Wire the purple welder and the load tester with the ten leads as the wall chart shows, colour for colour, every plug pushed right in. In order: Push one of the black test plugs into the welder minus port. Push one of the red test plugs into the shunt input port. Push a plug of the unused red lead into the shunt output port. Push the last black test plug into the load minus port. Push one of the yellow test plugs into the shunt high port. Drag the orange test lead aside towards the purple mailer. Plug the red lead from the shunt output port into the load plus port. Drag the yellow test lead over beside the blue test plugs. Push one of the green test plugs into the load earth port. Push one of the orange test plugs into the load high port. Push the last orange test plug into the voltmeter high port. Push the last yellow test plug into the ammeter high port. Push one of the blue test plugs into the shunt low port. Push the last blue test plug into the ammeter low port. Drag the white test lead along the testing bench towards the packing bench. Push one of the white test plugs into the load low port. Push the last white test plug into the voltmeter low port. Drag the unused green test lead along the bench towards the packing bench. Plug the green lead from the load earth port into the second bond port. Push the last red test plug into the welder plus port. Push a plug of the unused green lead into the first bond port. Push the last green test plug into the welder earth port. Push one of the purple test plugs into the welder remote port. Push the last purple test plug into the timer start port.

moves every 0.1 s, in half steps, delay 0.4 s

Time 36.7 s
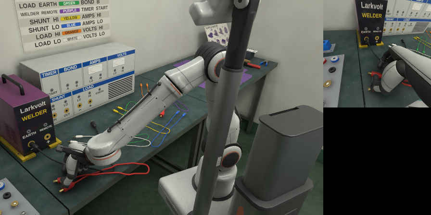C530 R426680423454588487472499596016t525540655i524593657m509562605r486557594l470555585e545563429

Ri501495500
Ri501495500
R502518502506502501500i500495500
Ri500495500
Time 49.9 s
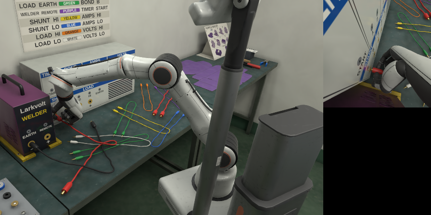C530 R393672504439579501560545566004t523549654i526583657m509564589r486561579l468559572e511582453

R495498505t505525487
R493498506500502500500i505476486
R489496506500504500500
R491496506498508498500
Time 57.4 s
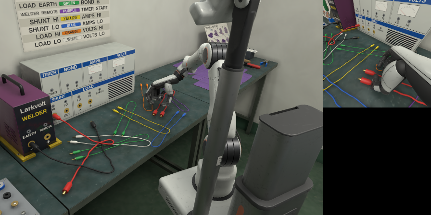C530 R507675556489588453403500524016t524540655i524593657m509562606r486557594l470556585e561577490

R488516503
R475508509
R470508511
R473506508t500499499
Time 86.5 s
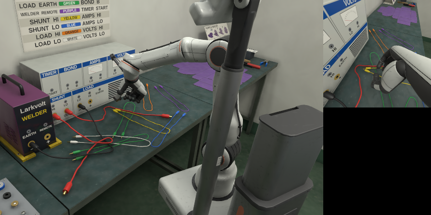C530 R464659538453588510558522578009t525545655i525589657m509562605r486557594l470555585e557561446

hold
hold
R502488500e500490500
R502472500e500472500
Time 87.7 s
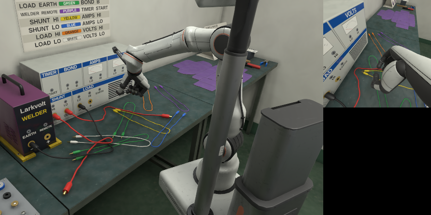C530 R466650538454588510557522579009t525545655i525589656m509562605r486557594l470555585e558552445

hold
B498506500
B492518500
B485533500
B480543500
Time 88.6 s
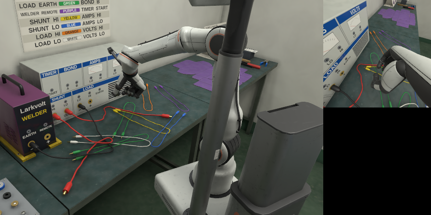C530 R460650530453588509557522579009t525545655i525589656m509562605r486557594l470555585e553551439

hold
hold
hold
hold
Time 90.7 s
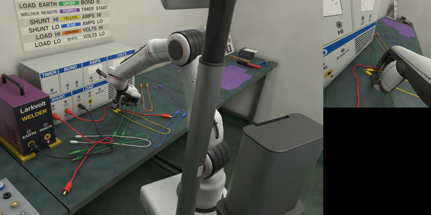C530 R460673544474595515554501584009t525545655i525589656m509562605r486557594l470555585e524558442

hold
hold
hold
R498510492
R493520487500498500500
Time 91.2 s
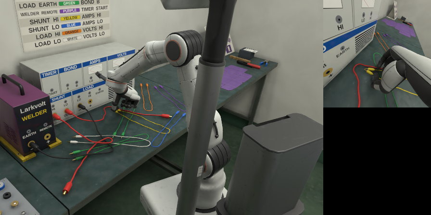C530 R459675545474595517554500584009t525545655i525589656m509562605r486557594l470555585e523559443

R491526486
R493524485500498500500
R496524489
R498522492
R491512488
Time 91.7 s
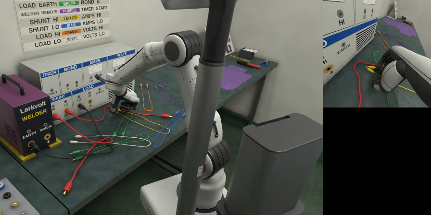C530 R458678543474595517554500584009t525545655i525589656m509562605r486557594l470555585e522559443

R480502476
R472498467
R475498471
R490488484i500499501
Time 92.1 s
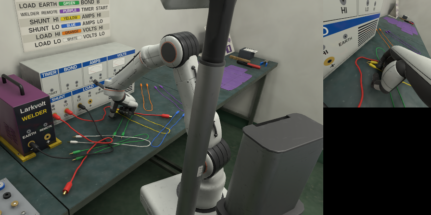C530 R457683541474595516553500585009t525545655i525589656m509562605r486557594l470555585e520561444

R506476499
R514460509
R515454513
R510468510i500500499
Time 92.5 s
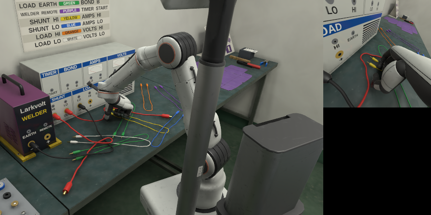C530 R451683535474595517553499585009t525545655i525589656m509562605r486557594l470555585e518561442

R505488503
hold
hold
hold
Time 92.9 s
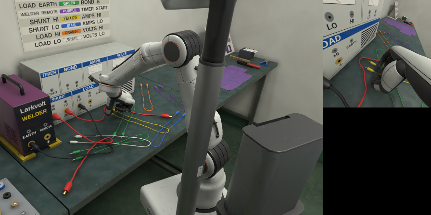C530 R453675537474595517553500585009t525545655i525588657m509562605r486557594l470555585e521559440

R491508508500494500500
R481520516500490500500
R479524519500490500500
R479522517500490502500
R490518508
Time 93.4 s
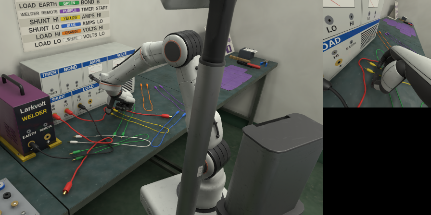C530 R453675537474595516553500585009t525545655i525589656m509562605r486557594l470555585e522558440

R498516500
R496508489
R492504481
R496508489
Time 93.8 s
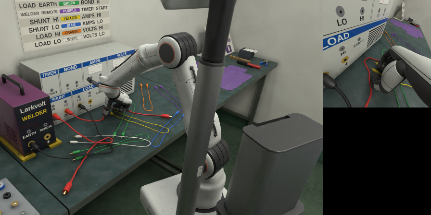C530 R448681541473595514546500589009t525545655i525589656m509562605r486557594l470555585e518561444

R502512500
Ri499500501
R504512499t500505500i500497501
hold
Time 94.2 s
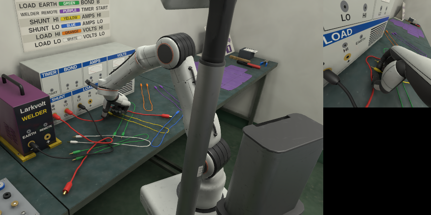C530 R447682539472595515546500589009t525545655i525588656m509562605r486557594l470555585e517562444

Ri500497501
Rt500503500i500497501
Rt500503500i500497501
Rt500503500i500497501
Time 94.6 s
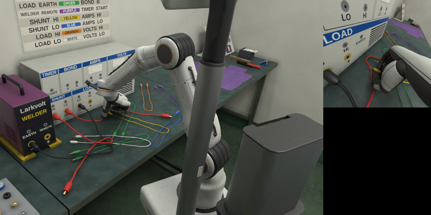C530 R447682540473595516546499589005t525547655i526586656m509562605r486557594l470555585e516562445

Rt500504500i500497501
Rt500504500i500497501
Rt500503498i500498499
Rt502513493i502490494m500500496r500500497l500501497
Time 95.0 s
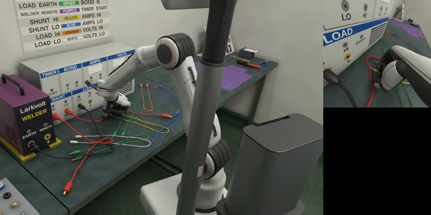C530 R447682540473595516546499589000t525551655i526581656m509562605r486557594l470555585e516562445

Rt503522487i504482488r500500496l501500496
Rt503525485i504479487m500500495r500500496l501501496
Rt504526484i505478486m500500495r500500496l501501496
Rt504527484i505478487r500500496l501501496
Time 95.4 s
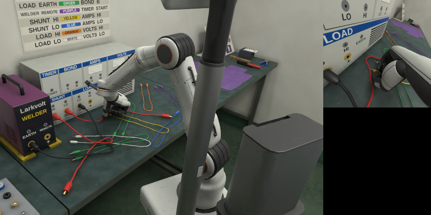C530 R447682540473595516546499589000t524552655i526579656m509562605r486557594l470555585e516562445

Rm500500496r500501496
Rm500500496r500501496l500501497
Rm500500496r499501496l500501497
R504506499498500500500m500500496r499501496l500501497
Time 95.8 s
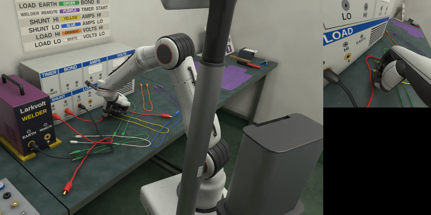C530 R447683540473595515546499589000t525552656i526578655m509562599r486557588l470557579e516562445

R502500500500500500500m500500496r499501497l500501497
R507496494
R515496486m500501497r500502498l500501498
R524496478t503523486i504482489m500502498r500502498
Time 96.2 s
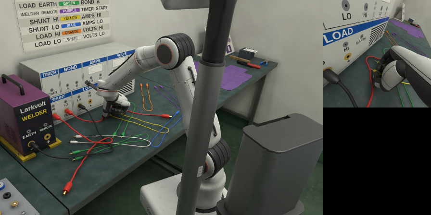C530 R447683540473595515546499589000t525552656i526578656m509562594r486558583l470558575e516562445

R529496473t502519489i503485492m500501497r500501497l500501498
R526500476t502515491i502489494m500501497r500502497l500501498
R519500482t502513493i502491495m500501498r499502498l500501499
R512502489t501507496i501495497m500501500r500501500
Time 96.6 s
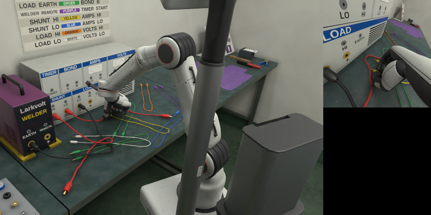C530 R449682538473595516546499589000t525552656i526578656m509563590r486559580l469559573e517561444

Rt500500501i500499500m500500502r500499501l500499501
Rt500499500i500501500m500499502
Rt500498501i500502500r500499501
Rt500497500i500503500
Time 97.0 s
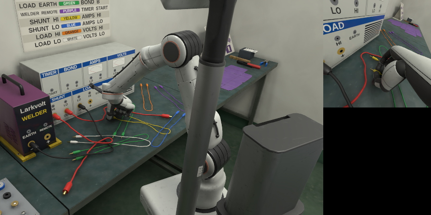C530 R453682534472595516546499589000t525552656i526578656m509564587r486561578l468560571e521559440

Rt500496500i500503500
Rt500493499i499506500m500499506r500499502l501499502
Rt500496499m500498510r500498508l502497508
Rt500499499m500499512r500498507l501498506
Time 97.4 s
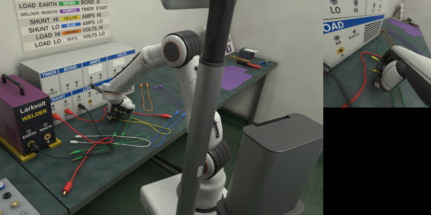C530 R453683533473595515546499589000t525551656i526580656m509563589r486560579l468559572e521559440

Rm500500509l501498508
Rm500500503r500499507l501499506
Rm500500503
Rm500500503r500500506
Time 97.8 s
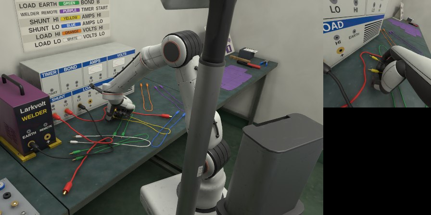C530 R453683533473595515546499589007t525545655i525586657m509562596r486558584l469557576e521559440

Rl500500501
hold
hold
R502500500
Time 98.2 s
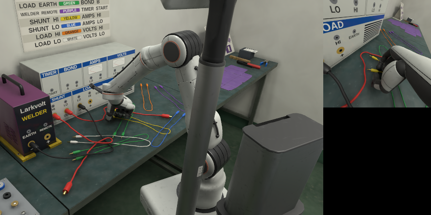C530 R453683533473595515546499589006t525546655i525587657m509561603r486557592l470556583e521559440

R502502500
R502504500
R502504500
hold
hold
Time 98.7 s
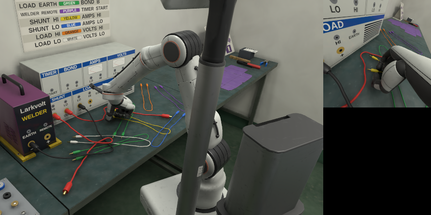C530 R453683533473595515546499589006t525546655i525587657m509561605r486557594l469556584e521559440

Rt499502500i500497500
Rt500505500i501495500
hold
Ri501495500
Rt499502500i500495500
Rt499502500i500495500
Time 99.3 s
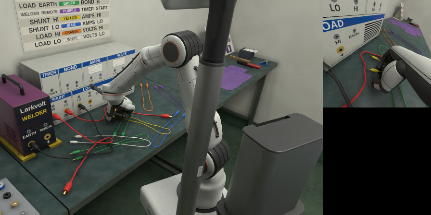C530 R453684533473595515546499589005t525547654i525585657m509561605r486557594l469556584e521559441

Rt500498500i499500500
Rt501507496i502492495m500500498r500500498l501500499
Rt502517492i503484490m500500496r500500496l501501496
Rt503524488i505478486m500500495
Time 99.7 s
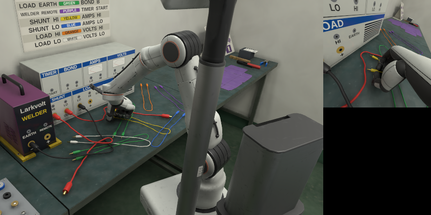C530 R453684533473595515546499589000t525551654i526580657m509562605r486557594l469556584e521559441

Rt503520490i504482489m500500495r500500496l501501496
Rt503523488i505479488m500500495r500500496l501501497
Ri505479487m500500496r500500496l501501497
Rt503524487i505478487m500500496r499501496l500501497
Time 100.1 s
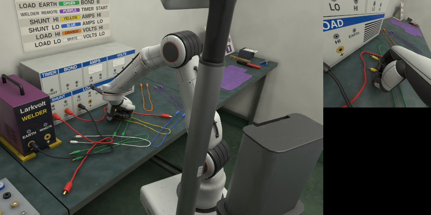C530 R453684533473595515546499589000t525552653i526577655m509562602r486557591l470556582e520559441

Ri505478486m500500496r499501496l500500497
Rt502518490i504483490l500500498
Rt500506497i501494497m500500501r500500501l501500501
Rt500499500i500501500m500500503r501500503
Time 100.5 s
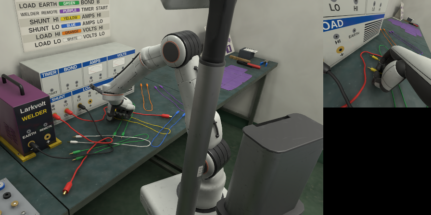C530 R453684533473595515546499589000t525553654i526577656m510562596r486557586l470557578e521559441

Rt500498500
Rt500498500i500502500
Rt500497500i500502500
Rt500495500i499507500m500500502r499499501l500499501
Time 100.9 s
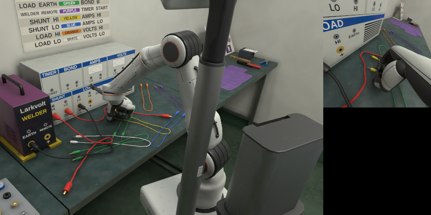C530 R453684533473595515546499589000t525553654i526577656m510562594r486557584l470558576e521559441

Rt500494501i499508500m500500503r499500503l500499502
Rt499494501i499505500r499500503l500499502
Ri499502501m499500503r500500503l500499502
Rt498496502m499500503r500500503l500500502
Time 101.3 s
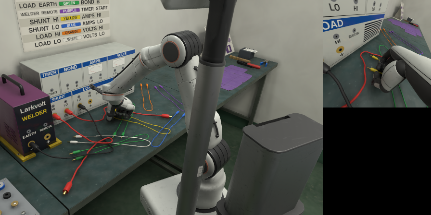C530 R453684533473595515546499589000t525551653i526580656m510562596r487557586l470558577e520559441

R502498500m499500503r500500503l500500502
Rm500500503r500500503l500500502
Rt499501501m500500505r500500503l501499504
R500500500t500503500i500497499m500501503r500500501l501499502
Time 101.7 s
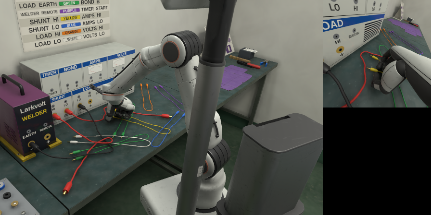C530 R453684534473595515546499589006t525546654i525586656m509562600r486557590l470556580e520559441

R493500504t501507498i501494498m500501498r500501497l501500498
R487502507t501509497i501492496m500500495r500500496
R491500506t500500501i500501501m500500502r500500501l500500502
R498498502i499504502m500500503l500500503
